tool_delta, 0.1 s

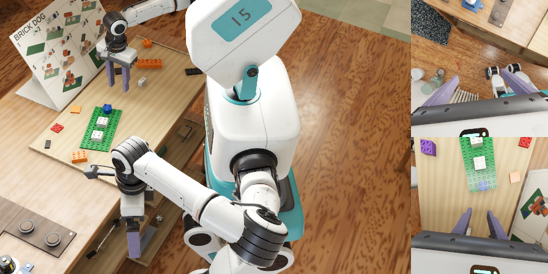R -216 1263 1379, -1 100 0, -90 -1 43, 46. L -94 1069 685, 0 100 0, -8 0 100, 128. Base. Camera 1338, 5 74 67, 100 -7 0

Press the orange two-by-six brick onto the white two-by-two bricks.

R440500505501499530500 L500500500 B500500500
